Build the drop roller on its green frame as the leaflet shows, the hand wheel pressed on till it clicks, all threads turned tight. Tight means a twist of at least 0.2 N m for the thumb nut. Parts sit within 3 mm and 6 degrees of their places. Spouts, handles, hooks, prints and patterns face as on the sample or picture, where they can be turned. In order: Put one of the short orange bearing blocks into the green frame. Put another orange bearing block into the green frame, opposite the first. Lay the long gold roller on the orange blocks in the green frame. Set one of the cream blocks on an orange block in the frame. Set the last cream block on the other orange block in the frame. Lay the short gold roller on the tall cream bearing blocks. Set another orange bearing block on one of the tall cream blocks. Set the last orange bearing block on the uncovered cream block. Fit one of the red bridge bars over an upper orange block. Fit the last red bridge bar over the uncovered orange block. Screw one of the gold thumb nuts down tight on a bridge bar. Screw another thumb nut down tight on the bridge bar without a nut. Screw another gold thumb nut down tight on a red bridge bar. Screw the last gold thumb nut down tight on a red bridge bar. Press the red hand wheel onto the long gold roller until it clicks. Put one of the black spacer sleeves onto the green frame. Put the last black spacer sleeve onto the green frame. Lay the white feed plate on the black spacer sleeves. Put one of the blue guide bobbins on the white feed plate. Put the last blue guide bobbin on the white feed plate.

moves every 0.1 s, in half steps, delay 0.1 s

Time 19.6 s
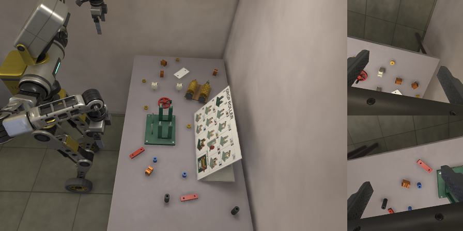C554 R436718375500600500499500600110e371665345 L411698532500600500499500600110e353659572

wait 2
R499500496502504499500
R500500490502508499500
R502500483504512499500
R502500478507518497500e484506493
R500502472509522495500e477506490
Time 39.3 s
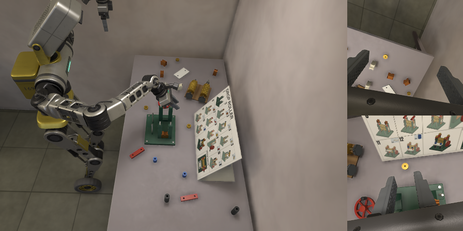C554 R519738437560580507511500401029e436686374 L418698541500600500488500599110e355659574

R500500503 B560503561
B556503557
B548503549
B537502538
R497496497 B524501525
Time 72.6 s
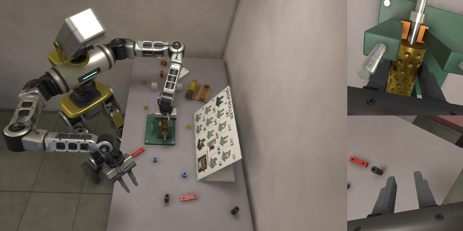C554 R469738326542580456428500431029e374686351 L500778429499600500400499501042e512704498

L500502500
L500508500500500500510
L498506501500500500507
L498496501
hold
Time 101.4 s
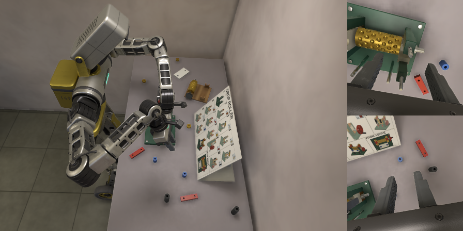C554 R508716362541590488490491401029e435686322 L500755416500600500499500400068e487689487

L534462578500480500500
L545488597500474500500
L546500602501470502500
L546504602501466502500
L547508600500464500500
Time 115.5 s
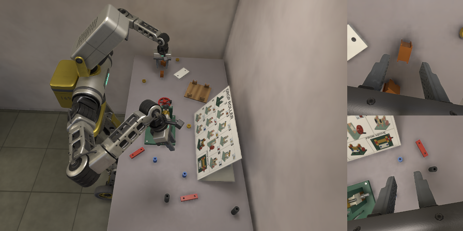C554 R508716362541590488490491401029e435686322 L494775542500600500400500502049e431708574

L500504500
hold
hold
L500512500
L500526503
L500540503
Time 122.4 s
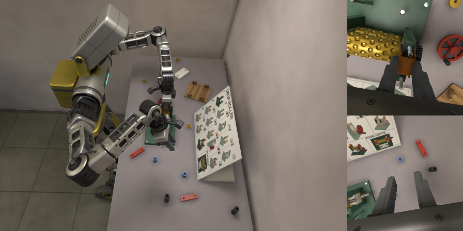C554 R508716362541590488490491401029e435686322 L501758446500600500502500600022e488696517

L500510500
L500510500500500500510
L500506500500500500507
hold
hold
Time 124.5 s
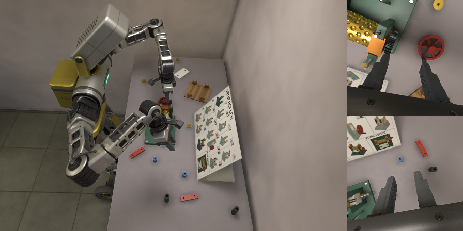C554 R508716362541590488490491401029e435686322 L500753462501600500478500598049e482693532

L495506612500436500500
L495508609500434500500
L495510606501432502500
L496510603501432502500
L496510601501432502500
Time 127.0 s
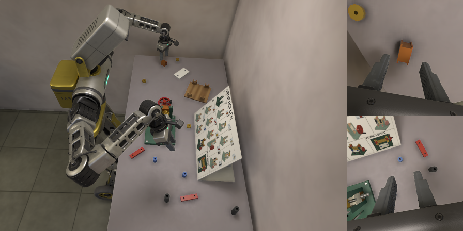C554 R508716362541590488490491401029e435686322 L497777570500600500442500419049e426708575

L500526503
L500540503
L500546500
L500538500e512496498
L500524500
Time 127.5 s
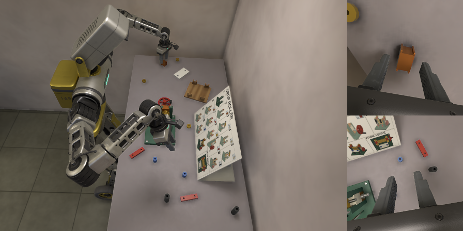C554 R508716362541590488490491401029e435686322 L497786570499600500442499419049e428709574

L500512500
hold
hold
L500500500500500500460
L500500500500500500460
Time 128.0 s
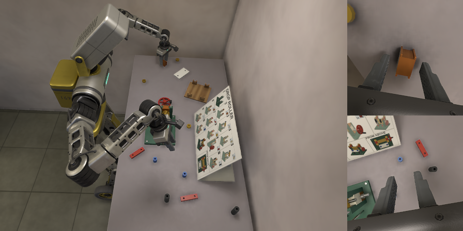C554 R508716362541590488490491401029e435686322 L497788570500600500442500419046e429708574

L500500500500500500469
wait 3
L500488500
L500472500
L501446494502498499500
L502422486500496500500
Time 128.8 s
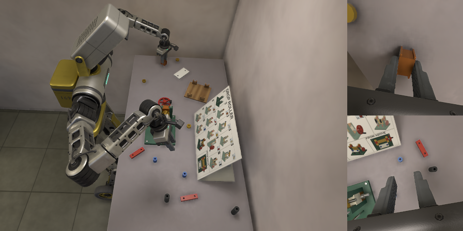C554 R508716362541590488490491401029e435686322 L497785570500600500442500419022e428708574

L502410468500494500500
L503408449500492500500
L503416431500492500500
L503426418498492501500
L503438408498490501500
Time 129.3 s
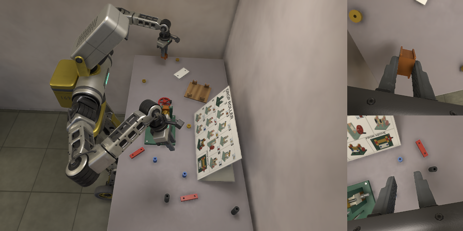C554 R508716362541590488490491401029e435686322 L497763559500600500447500415022e426707575

L504446402500488500500
Re501500502 L503454398500488500500e545476489
L504460397500488500500e554472485
L504466397500488500500e561472480
L502472393498488501500e564470474
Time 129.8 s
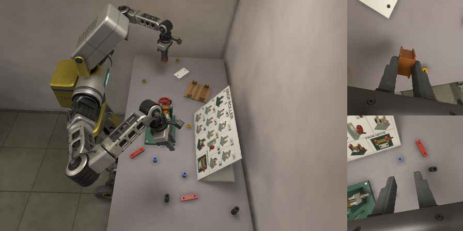C554 R508716362541590488490491401029e435686322 L498749533500600501456501410022e437702572

L503474392498486501500e567470469
L503474392500486500500e573468460
L505478391500486500500e574464451
L505482391499486498500
L505484391500486500500
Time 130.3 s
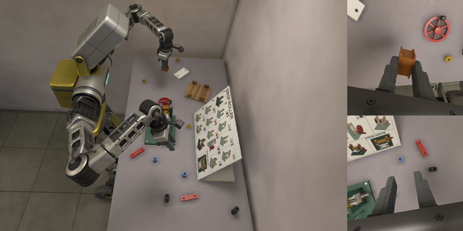C554 R508716362541590488490491401029e435686322 L498742504500600501467501406022e456693562

L504484389498486501500
L504486389498486501500
L502486391499486498500
L503488392499486498500e551470410
L505488391499488498500
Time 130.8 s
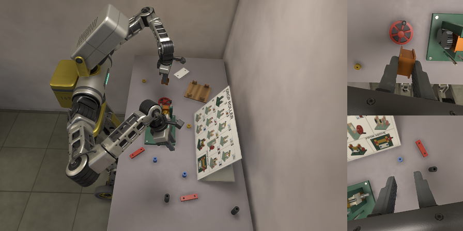C554 R508716362541590488490491401029e435686322 L499739474500600500479500402022e474686542

L505490391500488500500
L504494389500488500500
L504496389499490498500
L504498389499490498500
L505504391500490500500
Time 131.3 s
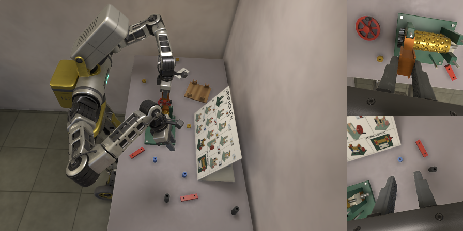C554 R508716362541590488490491401029e435686322 L500737445500600500490500400022e484681515

L505512394500492500500
L505524407499494498500
L504536425499494498500
L503544456
L502544483
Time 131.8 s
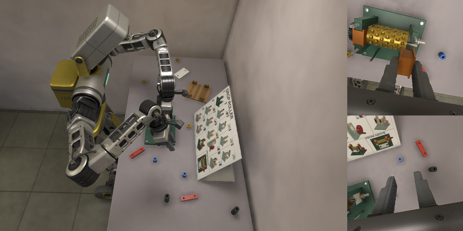C554 R508716362541590488490491401029e435686322 L500742418500600500498500400022e486684489

L502536499
L500524503
L500512503
hold
hold
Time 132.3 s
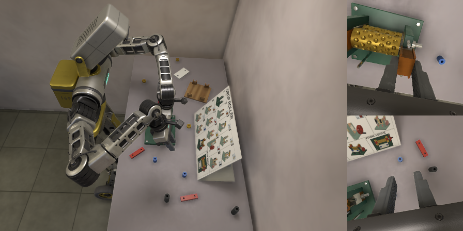C554 R508716362541590488490491401029e435686322 L500750416500600500498500400022e487688487

L500498500
hold
L500502500
L501506502
L501510502
L500510500
L500510500
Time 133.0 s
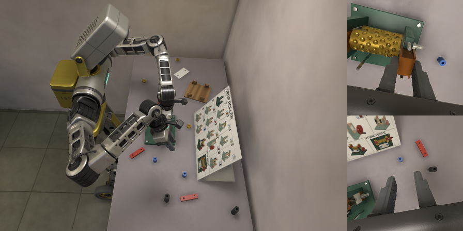C554 R508716362541590488490491401029e435686322 L501752416500600500498500400022e487689487

L499510498
L500510500
L500510500
L500510500
L500510500
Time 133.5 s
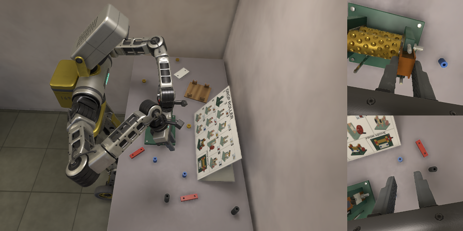C554 R508716362541590488490491401029e435686322 L500755416500600500498500400022e487690487

L500510500
L500508500
L500508500
L500510500
L500510500
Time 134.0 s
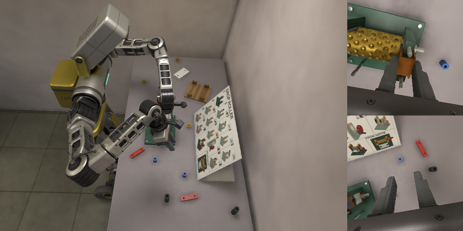C554 R508716362541590488490491401029e435686322 L500758416500600500498500400022e488692487

L500510500
L500510500
L500510500500498500510
L500506500500498500507
L500502500500500500500
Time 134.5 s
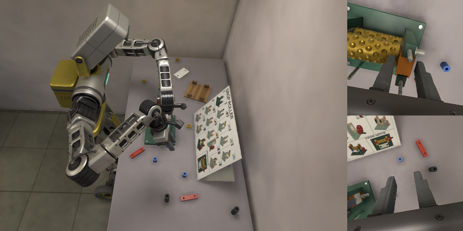C554 R508716362541590488490491401029e435686322 L500761416500600500499500400031e488693486

hold
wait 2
R503494495501502502527 L500488500
R511492488504506502540 L500474503
R523508474507512502540 L500452510
R534530460511520504540 L498436522
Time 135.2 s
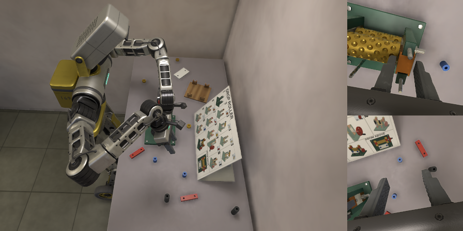C554 R509715361540591488488493401068e435686322 L500758416500600500499500400029e488692487

R546550448515530509532 L496438552
R549562446518538509500 L494450582
R547572447519546511500 L492468602e492470599
R543576448520550512500 L489480604
R539580453520552512500 L490490606
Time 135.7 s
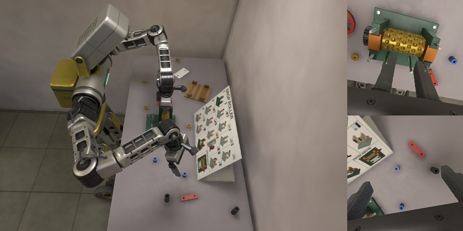C554 R520728348530595491459504409110e440689322 L499744433500600500499500400029e487683504

R534586460517554512500 L491496607
R528592467514556514500 L490500608
R522596472514556514500e543520519 L490502608
R517598479511554514500e543520522 L490506608
R512598483508550514500e542524523 L490510606
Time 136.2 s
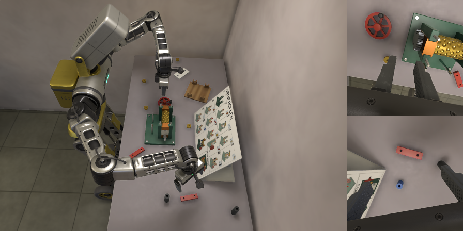C554 R529752338513599496419509442110e451694327 L497743461501600500499500400029e480683532

R508594488507542512500 L490516606
R504586492506536511500 L490522603
R502572496503526507500 L490532593
R502556499501518504500 L491542582
R500538500500510503500 L494548559
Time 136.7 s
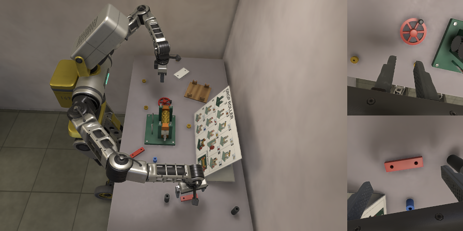C554 R531776335501600500403501476110e460702332 L494748489500600500499500400029e464690555

R500522500501506502500 L498546535
R500510500 L500536516
L499522506e497502503
R500500500 L500510503
hold
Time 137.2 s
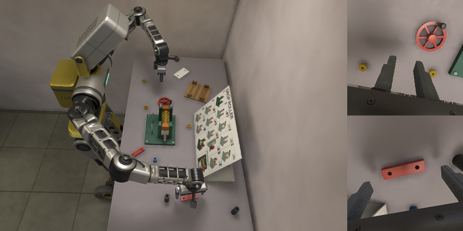C554 R531782335500600500402500482110e462705333 L494758498500600500499500400029e459696561

hold
R503512500
R505526503500498500500
R504540505
R503546503e509516511
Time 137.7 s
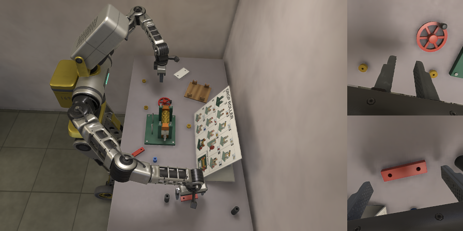C554 R531785335500600500402500481110e463707334 L494759498500600500499500400029e458695561

R500540500e508512509
R502526499
R500514500
hold
hold
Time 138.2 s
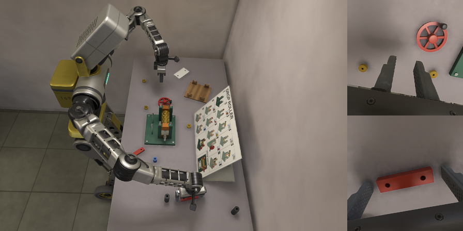C554 R532793335500600500402500481110e465711336 L494759498500600500499500400029e458695561

R500498500500500500460
R500500500500500500460
R500500500500500500460
R499500498500500500460
R500500500500500500490
R500500500500500500490
R500500500500500500490
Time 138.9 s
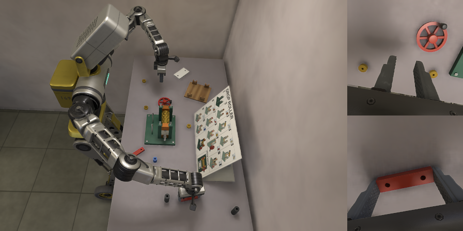C554 R532793335500600500402500481084e465710336 L494759498500600500499500400029e458695561

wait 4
R500488500
R500472500
R503446500
R501424502
R498404507
R494398515e483452488
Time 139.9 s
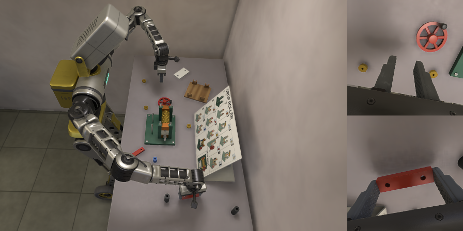C554 R532783335500600500402500481084e463706334 L494759498500600500499500400029e458695561

R489404540500502500500e482450491
R483416562500504500500e485456494
R477432580500504500500e488462497
R475444590500506500500
R472456597501506502500
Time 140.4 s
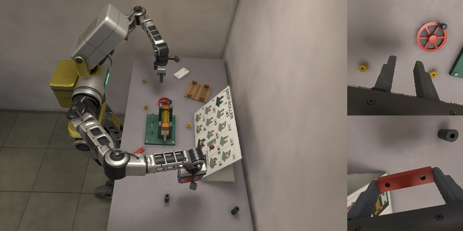C554 R528759348501600500401500483084e458694332 L494759498500600500499500400029e459695561

R472462599501506502500
R472470602501506502500
R473474604500506500500e516472523
R472478602500506500500e521470529
R470480603500506500500e525474534
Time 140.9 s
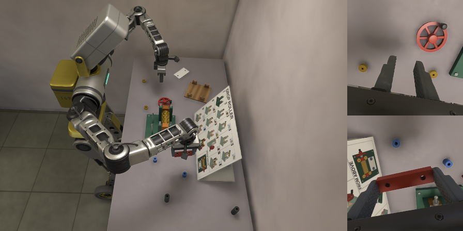C554 R521750374500600500401500489084e460688335 L494759498500600500499500400029e459695561

R471482605501506502500e528478539
R471484605501506502500e531478545
R471486605500506500500e532478549
R470486603500506500500e532478556
R470488606502506499500e532478562
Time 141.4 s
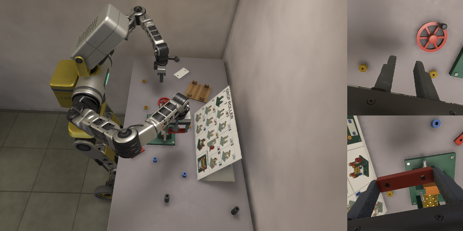C554 R513745402500600499400500494084e468681347 L494759498500600500499500400029e459695561

R471490605502506499500e531482567
R470492603501506502500e530486573
R470494603501504502500e526486577
R472500597500504500500e522488575
R477506583e518494567
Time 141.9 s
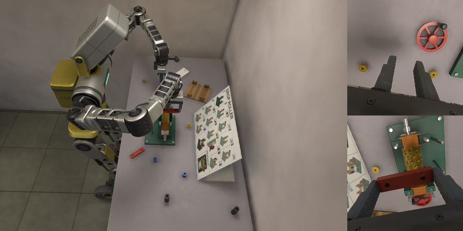C554 R505743431500600500400500500084e477676366 L494759498500600500499500400029e459695561

R483514562502502499500e514502553
R488522543e510508535
R495522522e508510519
R499518506e505508506
R500510500
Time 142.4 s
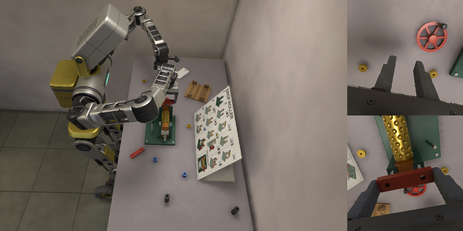C554 R501747446500600500400500501084e480677378 L494759498500600500499500400029e459695561

hold
hold
R500498497506500501500
R501498494514500502500
R499498493527500502500
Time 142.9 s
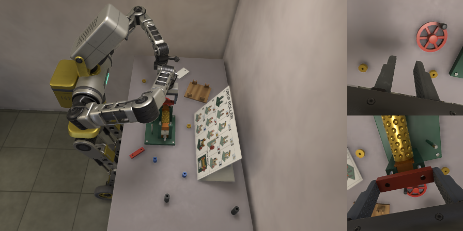C554 R501749446500600502400500501084e481678377 L494759498500600500499500400029e458695561

R499498496538500500500
R499498496550500498500
R499496496558500499500e473552399
R501492494561500500500
R502490496560500501500
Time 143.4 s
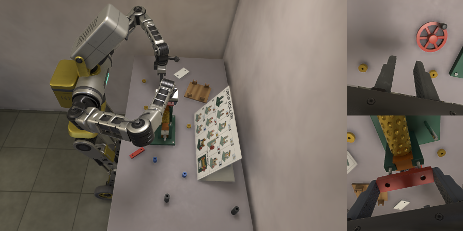C554 R501748445500592539400500501084e476687356 L494759498500600500499500400029e458695561

R499492496555498502500
R499496493548500500500
R499502493536500500500
R499510496523500500500
R500514500513500500500
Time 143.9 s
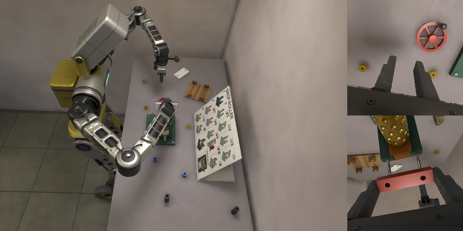C554 R501747443500564577400500501084e466706338 L494759498500600500499500400029e458695561

R500514500
R500508500
hold
hold
hold
